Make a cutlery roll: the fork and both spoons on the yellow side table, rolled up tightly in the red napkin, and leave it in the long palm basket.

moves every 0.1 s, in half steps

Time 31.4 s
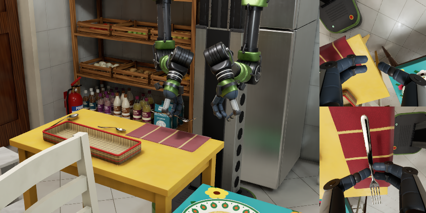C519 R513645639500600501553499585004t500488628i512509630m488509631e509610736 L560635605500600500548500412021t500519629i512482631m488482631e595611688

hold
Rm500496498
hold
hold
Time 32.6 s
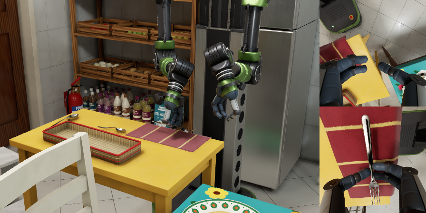C519 R514657639500600500553500585004t500488629i512509630m488508630e509610738 L560634605500600500548500412021t500519629i512482631m488482631e595611687

R500542502
R500532502
R500522502
hold
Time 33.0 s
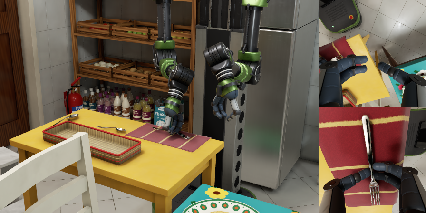C519 R514663639500600500553500585004t500488629i512509630m488508630e508610739 L560634605500600500548500412021t500519629i512482631m488482631e595611687

hold
hold
hold
Rt500502499i500499500m500498499
Rt500501500i500499500m500499500
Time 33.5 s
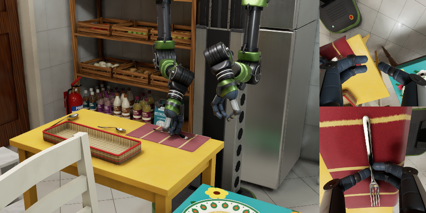C519 R514664639500600500553500585004t500488629i512509631m488508630e508610739 L560634605500600500548500412021t500519629i512482631m488482631e595611687

Rt500498500i500501500m500502500
Rt500497500i500503500m500503500
Rt500496499i500504499m500504499
Rt500494500i500508500m500509500
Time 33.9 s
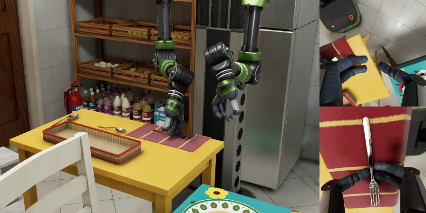C519 R514664639500600500553500585009t500485629i512511631m488511630e508610739 L560634605500600500548500412021t500519629i512482631m488482631e595611687

Rt500496501i500507500
hold
hold
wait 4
R500496502
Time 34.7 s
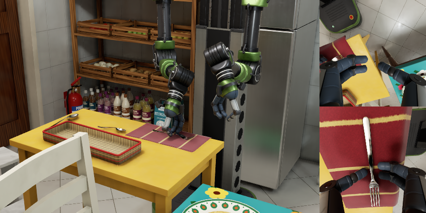C519 R514664639500600500553500585021t500481630i512518631m488519631e508610739 L560634605500600500548500412021t500519629i512482631m488482631e595611687

R500488502
R500476502
R500458502500502500500
R498438504500504500500
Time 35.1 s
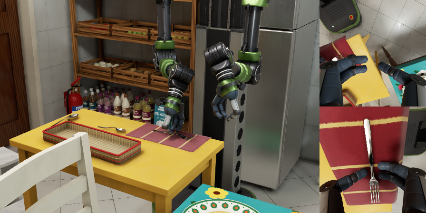C519 R514661639500600500553500585021t500481630i512518631m488519631e508610739 L560634605500600500548500412021t500519629i512482631m488482631e595611687

R496420506500506500500
R492404508500508500500
R484398512500510500500 L490500508500502500500
R472398520500516500500 L470500516500508500500
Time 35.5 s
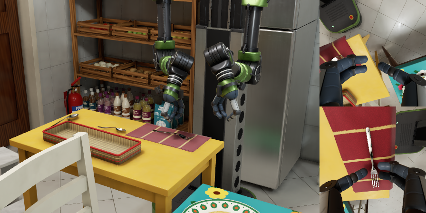C519 R513647640500600499556500583021t500481630i512518631m488519631e509610738 L559635605500600500548500412021t500519629i512482631m488482631e595611687

R450412535500524500500 L440504529500516500500
R427434553500534500500 L406506543500524500500
R403460569502542500500 L383508553500530500500
R389482577502546500500 L369510561500534500500
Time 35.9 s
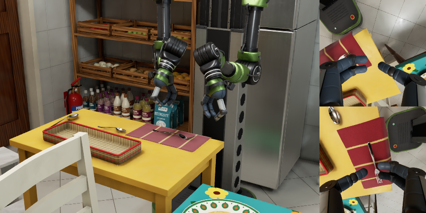C519 R503635646500600499569500572021t500481630i512518631m488519631e507611740 L547636610500600499538499407021t500519629i512482631m488482631e594611687

R383492581502548500500 L367510563500536502500
R381498583500548502500 L367510563500536502500
R381498583500550502500 L367510561500536502500
R381500583500550502500 L367510561500536502500
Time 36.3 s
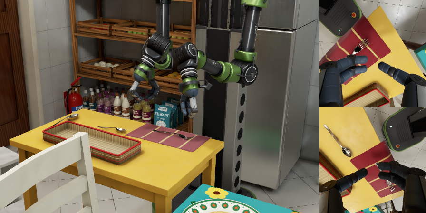C519 R483634659501600499586500551021t500481630i512518631m488519631e506611748 L525637620500600499519499402021t500519629i512482631m488482631e588611685

R381500583502550502500 L367510561502534502500
R381500583502548502500 L367510561502534502500
R381500583502548502500 L367510561502534500500
R381500581500548502500 L367510561500536502500
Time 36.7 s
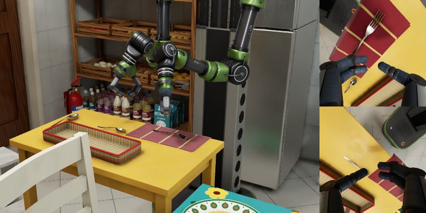C519 R464634673501600500597500526021t500481630i512518631m488519631e506611753 L503639630500600500499500400021t500519629i512482631m488482631e578609682

R381500581500550502500 L367510561500536502500
R381498581500550502500 L369510561500536502500
R381498581502550500500 L369510561500536502500
R381498581502548500500 L369510561500536502500
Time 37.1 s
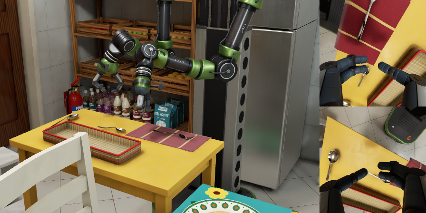C519 R444634686501600499600499498021t500481630i512518631m488519631e505611752 L482641640500600500479500402021t500519629i512482631m488482631e565605682

R381500581502548502500 L369510561500536502500
R381500581500548502500 L369510561502534502500
R393498575500546502500 L379508555502532502500
R409498563500538502500 L400506547500526502500
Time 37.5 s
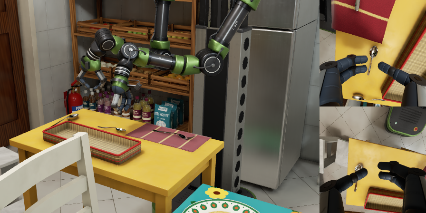C519 R427634697501600499597499475021t500481630i512518631m488519631e500611748 L462643648500600500462500407021t500519629i512482631m488482631e551599682

R438498545502526502500 L432504533500520502500
R466498524502514502500 L464502518
hold
R500496502
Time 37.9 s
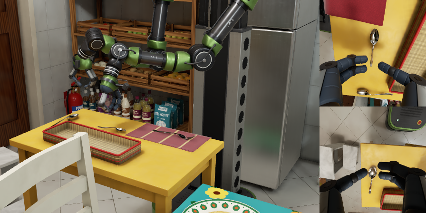C519 R416634704500600500592499461021t500481630i512518631m488519631e497611746 L451644653500600500453500412021t500519629i512482631m488482631e545595683

hold
hold
L502498500
hold
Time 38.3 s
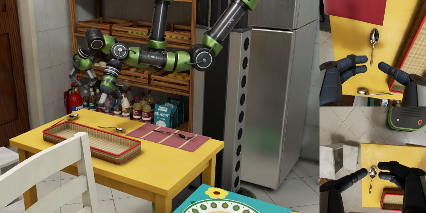C519 R416634704500600500592500460021t500481630i512518631m488519631e497611746 L451644653500600500453500412021t500519629i512482631m488482631e545595683

L504498498
R504498498
hold
hold
hold
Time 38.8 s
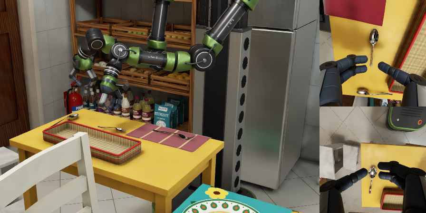C519 R417634704500600500592500461021t500481630i512518631m488519631e497611746 L451644653500600500453500412021t500519629i512482631m488482631e545595683

L504512500498500496500
L504528500496500494500
L504550500494502488500
L502566500494502488500
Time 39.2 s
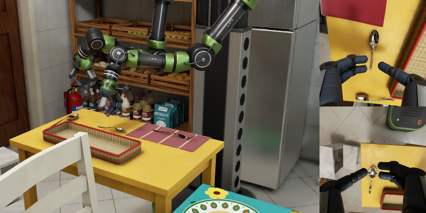C519 R417634704500600500592500461021t500481630i512518631m488519631e497611746 L451648653503600499453500412021t500519629i512482631m488482631e544594683

L502572498494502488500
L502570500494500492500
L504558500
L504544502498500498500
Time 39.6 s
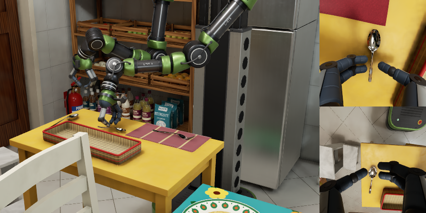C519 R416634704500600500592500461021t500481630i512518631m488519631e497611746 L451660653509599495452500412021t500519629i512482631m488482631e540591683

L504530500
L502518500
L502510500
hold
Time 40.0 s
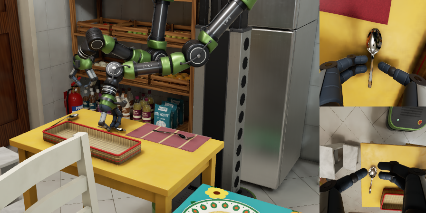C519 R417634704500600500592500461021t500481630i512518631m488519631e497611746 L451664653509599495452500412021t500519629i512482631m488482631e539590683

hold
hold
Lt500496500i500504500m500504500
Lt500495500i500505500m500505500
Lt500495500i500505500m500505500
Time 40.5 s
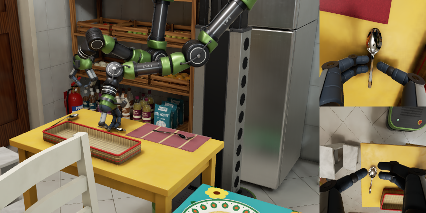C519 R417634704500600500592500461021t500481630i512518631m488519631e497611746 L451664653509599495452500412014t500516629i512485631m488485631e539590683

Lt500495500i500505500m500505500
Lt500495500i500505500m500505500
Lt500495500i500505500m500505500
Lt500495500i500505500m500505500
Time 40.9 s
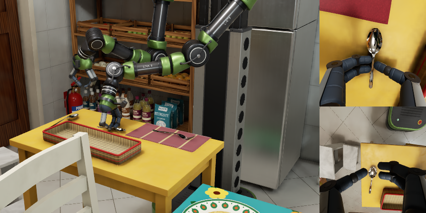C519 R417634704500600500592500461021t500481630i512518631m488519631e497611746 L451664653509599495452500412004t500510630i512490631m488490631e539590683

Lt500499500i500501500m500501500
Lt500498498i500501498m500502498
Lt500496496i500503497m500503497
Lt500496497i500503498
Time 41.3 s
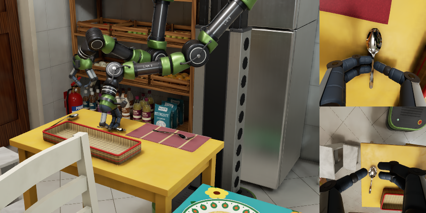C519 R416634704500600500592500461021t500481630i512518631m488519631e497611746 L451664653509599495452500412002t500510629i512490630m488490630e539590683

hold
Lm500503499
hold
hold
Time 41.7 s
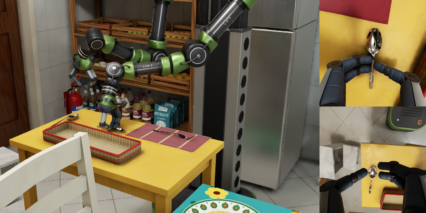C519 R417634704500600500592500461021t500481630i512518631m488519631e497611746 L451664653509599495452500412002t500510629i512490630m488490630e539590683

hold
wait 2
L502492500
R502498498500502500500 L504482500
R496502488 L506460500
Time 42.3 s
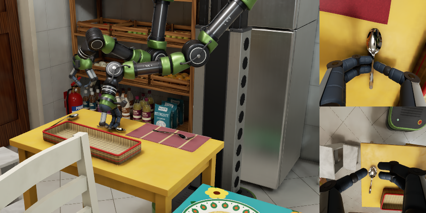C519 R416634704500600500592500460021t500481630i512518631m488519631e496611746 L451663653509599495452500412002t500510629i512490630m488490630e539590683

R488506474500506500500 L510438500
R471514446500508500500 L520416496500502500500
R457522422500512500500 L536408492
R447528405500516500500 L566418485
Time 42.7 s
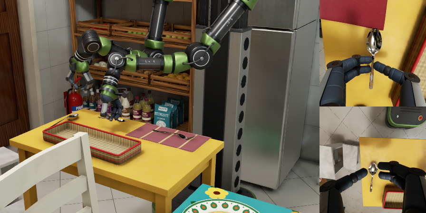C519 R414636699500600500591500458021t500481630i512518631m488519631e491610741 L453654652509599495451500413002t500510629i512490630m488490630e543594683

R443530397500518502500 L596440477500502500500
R443530395500518502500 L622464471500502498500
R445528399500516502500 L638482469500504498500
R453524412498514502500 L644492466
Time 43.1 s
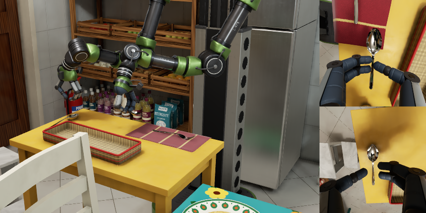C519 R403642680500600501585500448021t500481630i512518631m488519631e480604729 L470644648509600495450500413002t500510629i512490630m488490630e558602683

R461518430498512502500 L646498466500504500500
R478510458 L646498466
L646500466
L646500466500502498500
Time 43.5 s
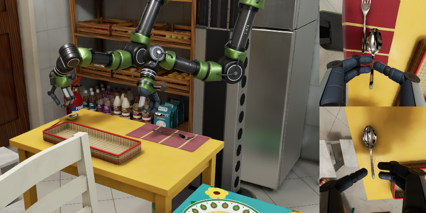C519 R398645671500600500583500444021t500481630i512518631m488519631e474600721 L490644643508600495449500414002t500510629i512490630m488490630e578609685

L642500466500504498500
R502498500500500500500 L622498471
L596498477
L560498487
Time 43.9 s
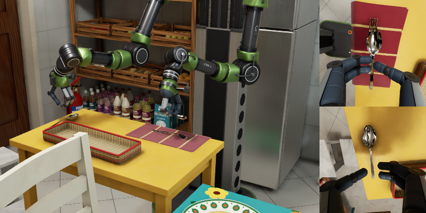C519 R398644671500600500583500444021t500481630i512518631m488519631e474600721 L514644637508600495447500415002t500510629i512490630m488490630e594611690

L530500494
hold
hold
hold
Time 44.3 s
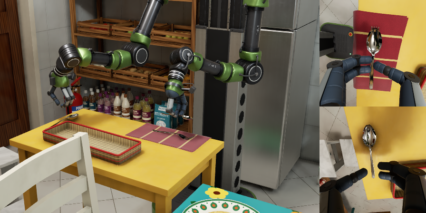C519 R398645671500600500583500444021t500481630i512518631m488519631e473600721 L517644636509599495447500415002t500510629i512490630m488490630e597611691

hold
L502512502
L502528502
L502548502
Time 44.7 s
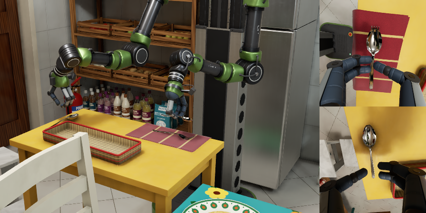C519 R398645671500600500583500444021t500481630i512518631m488519631e474600721 L517646636509599495447500415002t500510629i512490630m488490630e597611691

L502562502t500498499i500504498m500504498
L502564500
L502558502
L502548500
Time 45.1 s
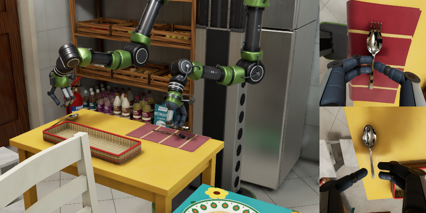C519 R398645671500600500583500444021t500481630i512518631m488519631e474600721 L518657636509599495447500415002t500510629i512491630m488491630e599611692

L502538502
L502528500
L502520502
L502512502
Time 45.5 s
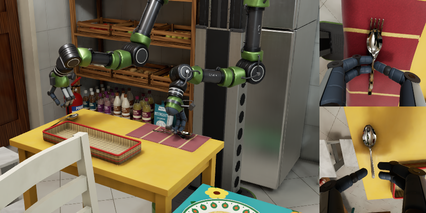C519 R398645671500600500583500444021t500481630i512518631m488519631e474600721 L517661636509599495447500415002t500510629i512491630m488491630e599611692

L502506502
hold
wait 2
Lt500498499i500501499m500501499
Lt500500501i500501500m500501500
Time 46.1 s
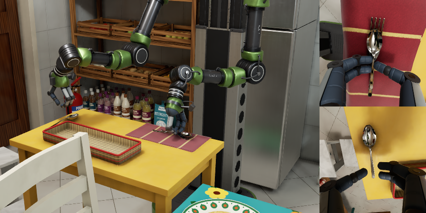C519 R398645671500600500583500444021t500481630i512518631m488519631e474600721 L518662636509599495447500415002t500510629i512491630m488491630e599611692

Lt500502500i500498500m500498500
Lt500503500i500497500m500497500
Lt500504499i500496500m500496500
Lt500507500i500493500m500492500
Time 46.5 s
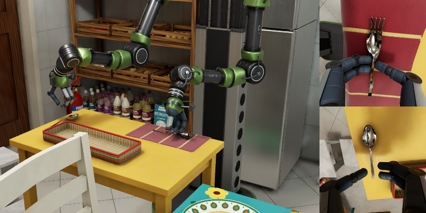C519 R398645671500600500583500444021t500481630i512518631m488519631e474600721 L518662636509599495447500415008t500513629i512488630m488488630e599611692

Li500493500
Li500495500
Lt500502500
hold
hold
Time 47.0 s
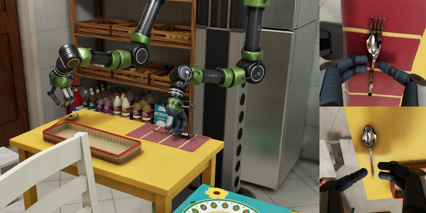C519 R398645671500600500583500444021t500481630i512518631m488519631e474600721 L518662636509599495447500415021t500520629i512482631m488482631e599611692

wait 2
L502496500
L502488500
L502476500
L502460500
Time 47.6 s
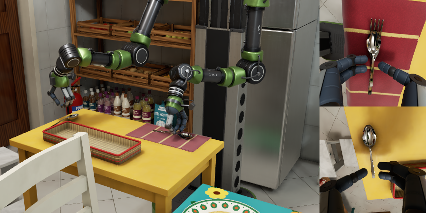C519 R398645671500600500583500444021t500481630i512518631m488519631e474600721 L518660636509599495447500415021t500520629i512482631m488482631e599611692

L502440500500498500500
L504420500500496500500
L506406498500494500500
L516400490500486500500
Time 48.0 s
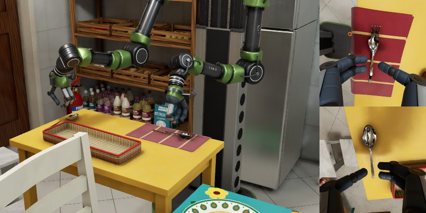C519 R398645671500600500583500444021t500481630i512518631m488519631e474600721 L518647636509599495449500414021t500520629i512482631m488482631e598611692

L530402478500476502500
L554418461502462502500
L575444445502448504500
L591468433502438506500
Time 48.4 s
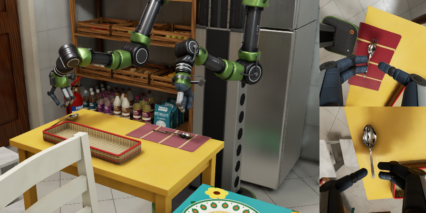C519 R398645671500600500583500444021t500481630i512518631m488519631e474600721 L526635629508600498469500405021t500520629i512482631m488482631e596611690

L601486427502430506500
L605494423500428506500
L607498423500428506500
L607500421498428506500
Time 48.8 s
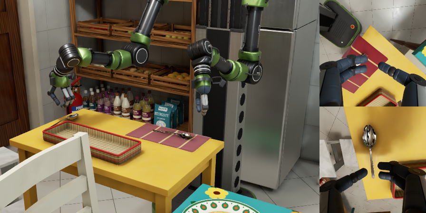C519 R398645671500600500583500444021t500481630i512518631m488519631e474600721 L543634617504600501508501400021t500520629i512482631m488482631e596611690

L605500421498428506500
L597500429498434504500
L581500441498444504500
L558500459498462502500
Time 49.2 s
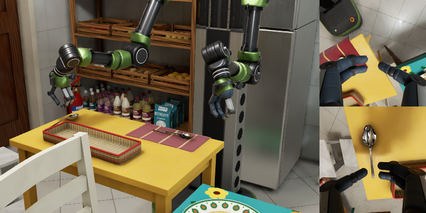C519 R398645671500600500583500444021t500481630i512518631m488519631e474600721 L556634607500600501540501408021t500520629i512482631m488482631e595611688

L534500478498478500500
hold
hold
hold
hold
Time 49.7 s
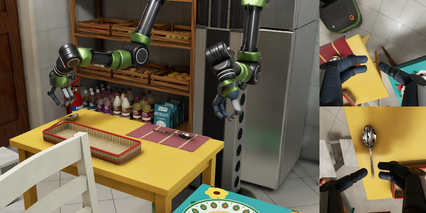C519 R398645671500600500583500444021t500481630i512518631m488519631e474600721 L560634604500600501548500412021t500520629i512482631m488482631e595611686

hold
hold
L500500502
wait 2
R498512500502500498500t500501499i500499499m500499499
R494528496504500496500t500503498i500497499m500497499
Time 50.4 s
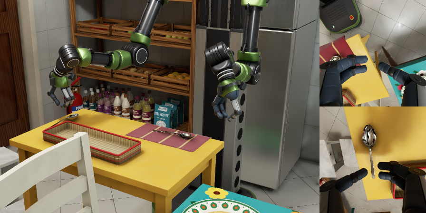C519 R397645671500600500583500444020t500481629i512518630m488518630e473600721 L560634604500600500548500412021t500520629i512482631m488482631e594611687

R488550494508500494500t500501500i500499500m500499500
R484566490510502494500t500502499i500498499m500498499
R484572492510502494500t500503499i500498499m500498499
R490570494t500500501i500499500m500499500
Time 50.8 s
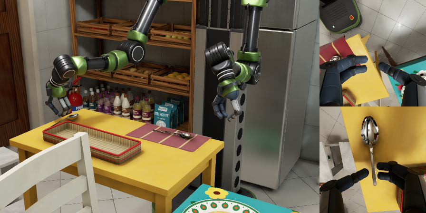C519 R395656669504600506582500443015t500484628i512516629m488516629e469596717 L560634604500600500548500412021t500520629i512482631m488482631e594611687

R496558498504500498500t500501500i500499500m500499500
R498544500t500499501i500501501m500501501
R502530502i500500501m500500501
R502520502
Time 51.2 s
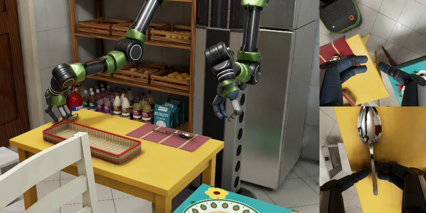C519 R395663669505600507582500443016t500484629i512516630m488516630e467594715 L560634604500600500548500412021t500520629i512482631m488482631e595611687

hold
hold
hold
Rt500503501i500496500m500496500
Rt500504501i500495500m500495500
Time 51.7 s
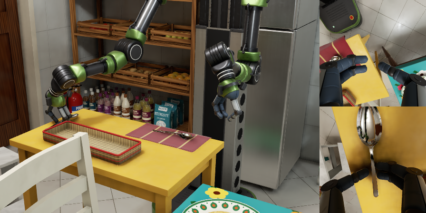C519 R394664669505600507582500443014t500484629i512515631m488515631e467594715 L560634604500600500548500412021t500520629i512482631m488482631e595611687

Rt500504501i500495500m500495500
Rt500505500i500495500m500495500
R502500500t500505500i500495500m500495500
Rt500501500i500499500m500499500
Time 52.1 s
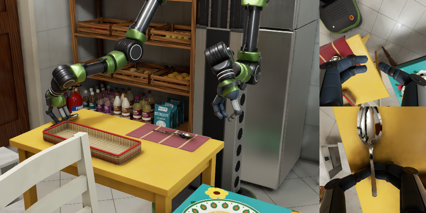C519 R394664669505600507582500443005t500488630i512510631m488511631e467594715 L560634604500600500548500412021t500520629i512482631m488482631e594611687

Rt500502498i500498498m500498498
Rt500504497i500497497m500497497
Rt500505497i500496497m500496497
hold
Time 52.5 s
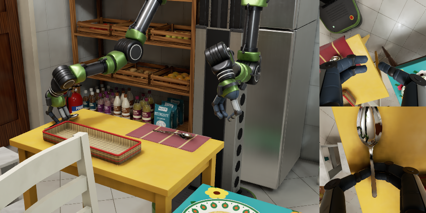C519 R394664669505600507582500443004t500489629i512510630m488510630e467594715 L560634604500600501548500412021t500520629i512482631m488482631e594611687

hold
hold
Ri500496498
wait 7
R500498504
hold
hold
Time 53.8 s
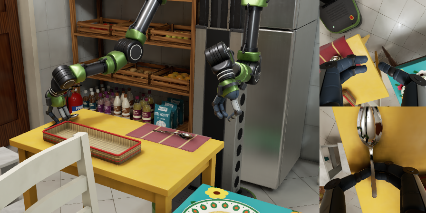C519 R394664669505600507582500443004t500489629i512510630m488510630e467594715 L560634604500600500548500412021t500520629i512482631m488482631e595611687

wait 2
R502494500
R502484500500498500500
R506462500500492500500
R512440500500482500500
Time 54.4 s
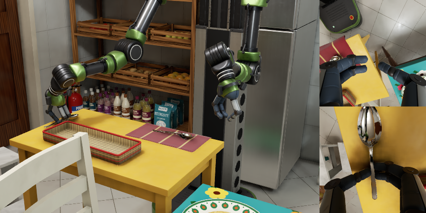C519 R394662669505600507583500444004t500489629i512510631m488510630e468595716 L560634604500600500548500412021t500520629i512482631m488482631e595611687

R524420498500470500500
R538410494500462500500
R564418485500454500500
R590434477500450500500
